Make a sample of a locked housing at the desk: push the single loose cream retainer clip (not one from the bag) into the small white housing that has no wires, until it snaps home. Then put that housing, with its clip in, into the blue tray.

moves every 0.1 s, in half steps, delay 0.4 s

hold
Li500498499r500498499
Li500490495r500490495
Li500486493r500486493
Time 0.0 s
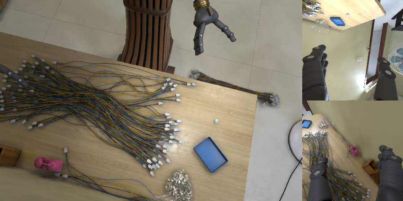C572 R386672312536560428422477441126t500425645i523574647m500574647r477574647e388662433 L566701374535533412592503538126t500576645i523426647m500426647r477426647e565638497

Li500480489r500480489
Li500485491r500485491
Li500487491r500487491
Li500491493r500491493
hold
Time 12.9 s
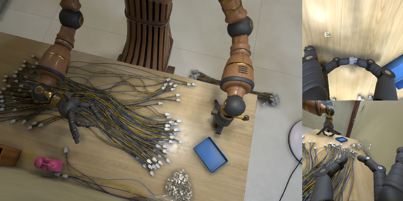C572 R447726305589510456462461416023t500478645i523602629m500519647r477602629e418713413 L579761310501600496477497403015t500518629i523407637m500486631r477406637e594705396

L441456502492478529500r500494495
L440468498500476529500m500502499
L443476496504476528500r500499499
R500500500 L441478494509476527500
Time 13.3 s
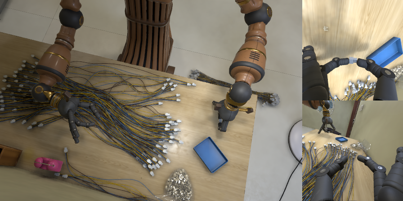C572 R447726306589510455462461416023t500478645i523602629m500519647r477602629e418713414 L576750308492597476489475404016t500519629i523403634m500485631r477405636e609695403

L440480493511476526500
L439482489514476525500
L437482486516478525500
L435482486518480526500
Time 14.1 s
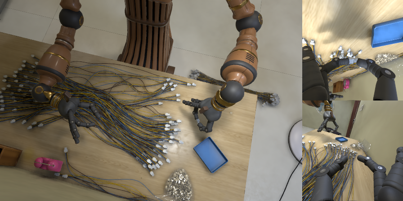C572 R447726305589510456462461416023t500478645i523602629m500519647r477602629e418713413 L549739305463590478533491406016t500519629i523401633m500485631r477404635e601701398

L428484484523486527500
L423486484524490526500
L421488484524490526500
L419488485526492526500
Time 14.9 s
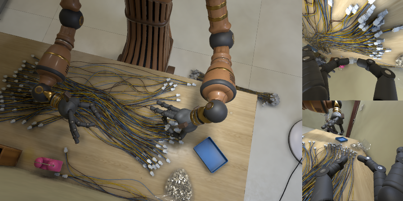C572 R447726305589510455462461416023t500478645i523602629m500519647r477602629e418713413 L516733299432573495548539421016t500519629i523401633m500485631r477404635e575710384

L398488500526502524500
L395488503525502522500
L396488508524504519500
L404492514520504516500
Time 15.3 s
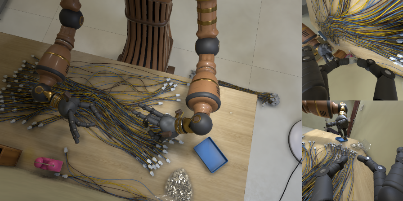C572 R447726305589510455462461416023t500478645i523602629m500519647r477602629e418713413 L496730296419559507539562433016t500519629i523401633m500485631r477404635e560710377

L416496516516504511500
L429500515509502507500
L442504515505502504500
L459506513
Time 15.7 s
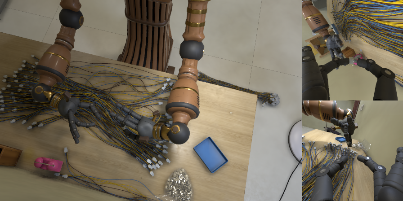C572 R447726305589510456462461416023t500478645i523602629m500519647r477602629e418713413 L472727298411542519526580446016t500519629i523401633m500485631r477404635e543707371

L473506509502500501500
L486504504
hold
hold
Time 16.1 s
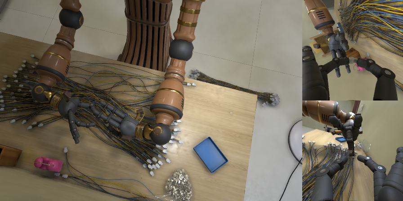C572 R447726305589510456462461416023t500478645i523602629m500519647r477602629e418713413 L457728301410536524521584451016t500519629i523401633m500485631r477404635e533705370

hold
R511504497503502505500
R521508493504504507500
R526510491506506508500
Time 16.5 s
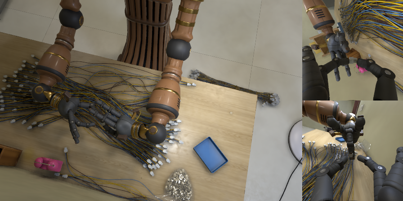C572 R447726305589510456462461416023t500478645i523602629m500519647r477602629e418713413 L455728302410536524521585451016t500519629i523401633m500485631r477404635e530705370

R529508487504506507500
R524506488503504505500
R517504492
R507502496
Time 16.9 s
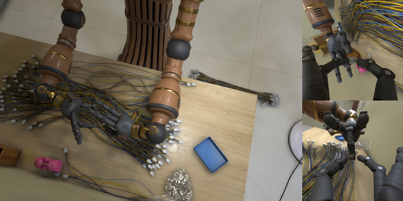C572 R450728304588514454462462416023t500478645i523602629m500519647r477602629e420714414 L455728302410536524521585451016t500519629i523401633m500485631r477404635e530705371

hold
hold
hold
hold
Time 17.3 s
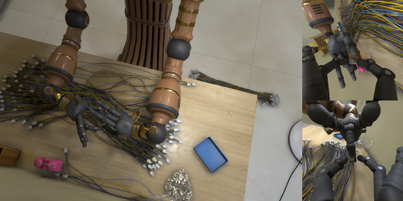C572 R454729302586517452461462416023t500478645i523602629m500519647r477602629e424714413 L455729302410536524521585451016t500519629i523401633m500485631r477404635e530705371

Rt500504500m500496500
Rt500505500m500495500
Rt500505500m500495500
Rt500505500m500495500
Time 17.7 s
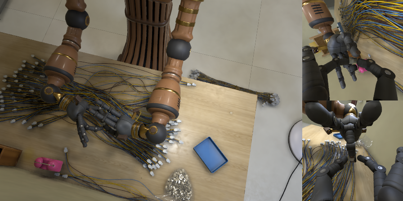C572 R455729302586517452461462416023t500478645i523602629m500519647r477602629e425714413 L455728302410536524521585451016t500519629i523401633m500485631r477404635e530705371

Rt500505500m500495500
Rt500505500m500495500
Rt500500499m500495500
Rt500499500m500494500
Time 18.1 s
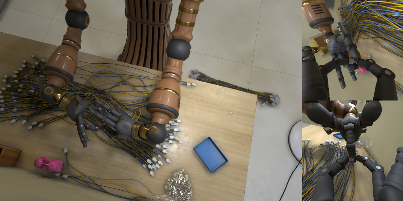C572 R455729302586517452461462416014t500483645i523602629m500515647r477602629e425714413 L455729302410536524521585451016t500519629i523401633m500485631r477404635e530705371

Rt500505498i500500501m500494497r500500501
Rt500511496i500497503m500488494r500497503
Ri500494505r500494505 Lt500498499m500502500r500498498
Ri500494505m500488494r500494505 Li500501500
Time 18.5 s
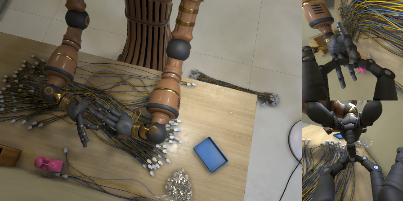C572 R455729302586517452461462416008t500485645i523602629m500511647r477602629e425714413 L455728302410536524521585451016t500519629i523401633m500485630r477404635e530705371

Rt500509497i500494505m500487494r500494505
Ri500494505r500494505
Ri500493505r500493505 Lt500499499i500502502
Ri500493505r500493505 Li500501501m500502499r500497497
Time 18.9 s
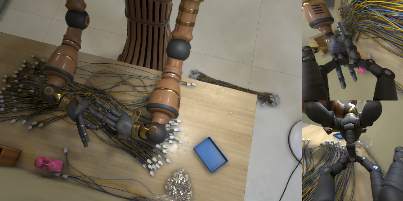C572 R455729302586517452461462416005t500487644i523599632m500509647r477599632e425714413 L455728302410536524521585451016t500518629i523401633m500485631r477404635e530705371

Ri500493504r500493504 Lt500499500m500501500r500499499
Ri500494504r500494504 Lt500501500i500500499m500499500r500499500
Lt500502500i500499499m500498500
Ri500496502r500496502 Lt500504500m500496500
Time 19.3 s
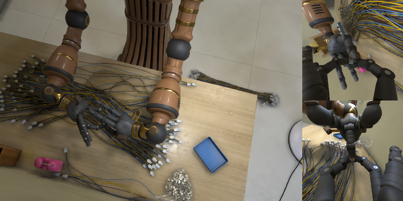C572 R455729302586517452461462416005t500487645i523591638m500509646r477591638e425714413 L455728302410536524521585451016t500518629i523403634m500485631r477406636e530705371

Rt500508497i500499501r500499501 Lr500499500
Lm500498500r500502501
Ri500499500r500499500 Lt500501500i500498498m500499500r500497498
Ri500503498r500503498 L502498501t500499500i500496497m500499499r500495496
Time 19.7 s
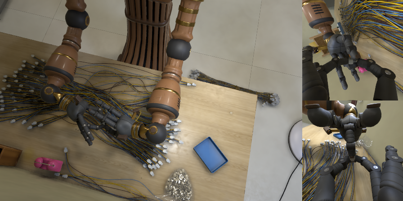C572 R455729302586517452461462416004t500487645i523585642m500509646r477585642e425714413 L455728302410536524521585451018t500519629i523403634m500483631r477406637e530705371

L516494496498500501500t500499500i500496497m500500499r500492493
Ri500499500r500499500 L536492491496500501500i500497497r500493494
Ri500499501r500499501 L562494487490500497500i500498499
L584496484482500497500
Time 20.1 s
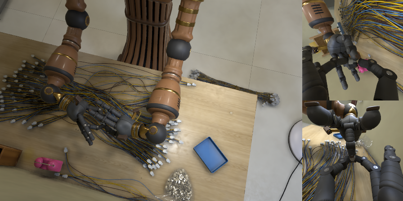C572 R454729302586517452461462416004t500487645i523583643m500509646r477583643e425714413 L455729302410536524521585451024t500522629i523402633m500481631r477407637e530705371

Ri500498501r500498501 L596500486474502495500
Ri500502498r500502498 L599506487469504491500r500496496
L596508490467506491500
Ri500499500r500499500 L593508495465508490500
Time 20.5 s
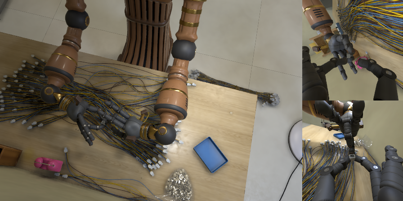C572 R455729302586517452461462416004t500487645i523586642m500509646r477586642e425714413 L465727299410538522522582446023t500521629i523398629m500481631r477402633e535706370

Ri500495502r500495502 L587508500465508490500
L584508505466510488500
Ri500495503r500495503 L579506508468512487500
R502498501i500496502r500496502 L574504509468512487500
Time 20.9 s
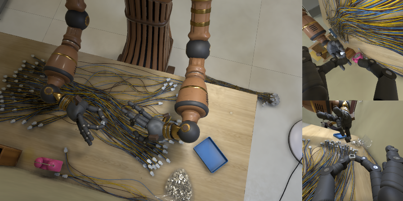C572 R454729302586517452461462416004t500487645i523586641m500509646r477586641e425714413 L487729297414548514525565428023t500521629i523398629m500481631r477401633e550708372

L570504512468514487500
L565504512471516485500
L563504514471516485500
R500500500 L560504515471518485500
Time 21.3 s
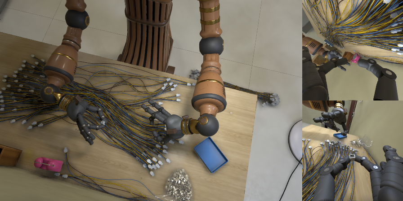C572 R454729302586517452461462416004t500487645i523581644m500509646r477581644e425714413 L505731297419559507523542412023t500521629i523398629m500481631r477402633e564709377

L558504516473520484500
L556504516473520484500
L556504516473522484500
L553504517475524485500
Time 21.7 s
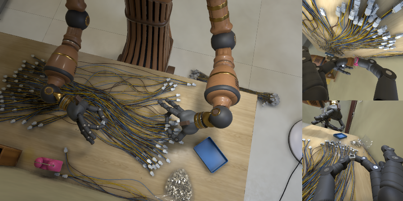C572 R455729302586517452461462416004t500487645i523578645m500509646r477578645e425714413 L520732300427568501515518403023t500521629i523398629m500481631r477402633e576708382

L551504517478524483500
L551506517478524483500
L549506516480526484500
L549506518480526484500
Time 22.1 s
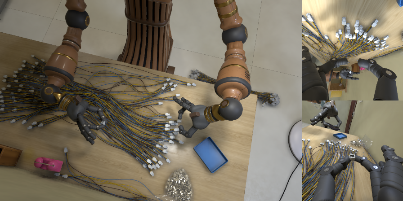C572 R455729302586517452461462416004t500487645i523578645m500509646r477578645e425714413 L532733304436577497500496400023t500521629i523398629m500481631r477402633e587705387

L547506518480526484500
L547504518482528484500
L545504517484530485500
R501500498 L546506515484530485500
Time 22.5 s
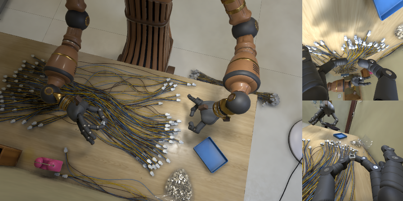C572 R455729301586517452461462416004t500487645i523578645m500509646r477578645e425714413 L544735307446584496479481404023t500521629i523398629m500481631r477402633e597701391

L546508513485530485500
L546506515486530484500
L544506515486530484500
L542506514487530486500
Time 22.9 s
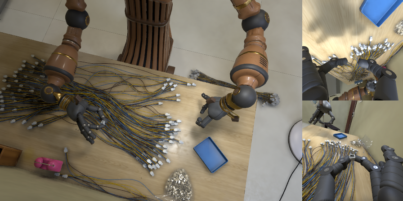C572 R455729302586517452461462416004t500487645i523578645m500509646r477578645e425714413 L554736311455589494456472415023t500521629i523398629m500481631r477402633e605696395

L542504512489532487500
L542504512490532485500
L542506512490532485500
L540506512490534485500
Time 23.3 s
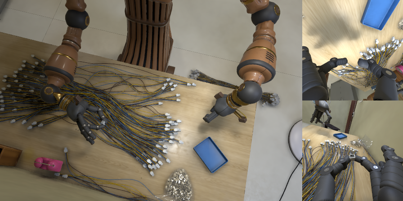C572 R455729302586517452461462416004t500487645i523578645m500509646r477578645e425714413 L564738314464593493434470431023t500521629i523398629m500481631r477402633e612689398

L541504510492534485500
L539504509494532486500
L537506509494532486500
L537508509494534486500
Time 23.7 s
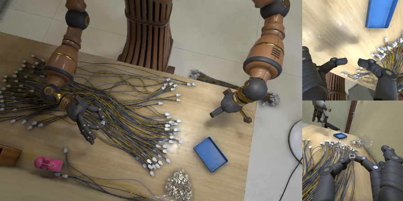C572 R455729302586517452461462416004t500487645i523578645m500509646r477578645e425714413 L574740317474596494416474452023t500521629i523398629m500481631r477402633e618682401

L535508508494534486500
L535510508496534486500
L533512507498534487500
L533516507498534487500
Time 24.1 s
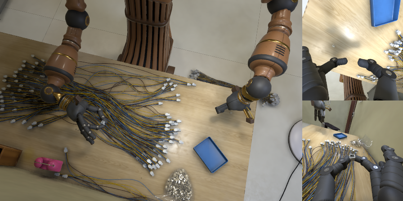C572 R454729302586517452461462416004t500487645i523578645m500509646r477578645e425714413 L583741319483598494404482477023t500521629i523398629m500481631r477402633e622676402

L529522506497532489500
L526526505497528489500
L519534507498522491500
L513538506500518494500
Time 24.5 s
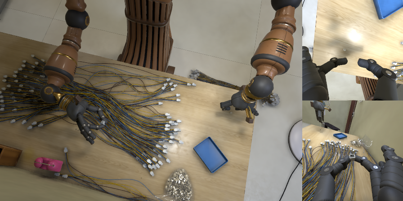C572 R454729302586517452461462416004t500487645i523578645m500509646r477578645e425714413 L591744320491599494400491504023t500521629i523398629m500481631r477402633e624672403

L505536504501510496500
L499528504501504498500
L499516502501502498500
hold
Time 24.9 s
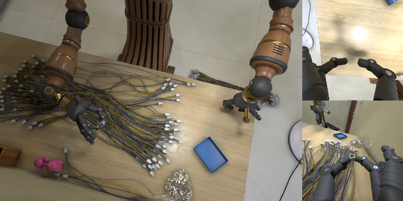C572 R454729302586517452461462416004t500487645i523578645m500509646r477578645e425714413 L596750321497600494403499524023t500521629i523398629m500481631r477402633e624675405

hold
hold
hold
L499516502t500497500m500503500
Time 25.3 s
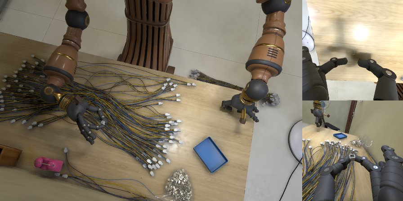C572 R454729302586517452461462416004t500487645i523578645m500509646r477578645e425714413 L596756322499600495404500527023t500521629i523398629m500481631r477402633e620682406

L499532502t500498500i500501501m500503499r500497497
L499534502t500498500i500500499m500502500r500496496
L499526502500498500500i500501500m500502499r500496497
L500514500t500499500i500499499m500501500r500495496
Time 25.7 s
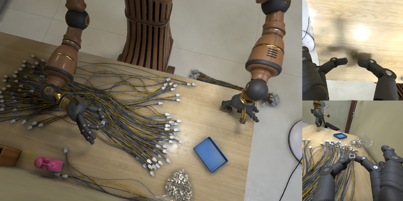C572 R454729302586517452461462416004t500487645i523578645m500509646r477578645e425714413 L596756322499600495404500527023t500521629i523398629m500481631r477402633e620682406

L500504500t500499499i500500501m500503499r500496497
Lt500501500i500499500m500500501r500498498
Lt500499500
Lt500496501m500503501
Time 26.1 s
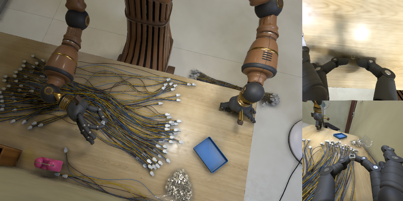C572 R454729302586517452461462416004t500487645i523578645m500509646r477578645e425714413 L596763322498600495404500526018t500519629i523399630m500483630r477401632e616688407

Lt500495500m500505500
Lt500495500m500505500
Lt500496500m500505500
Lt500497500m500505500
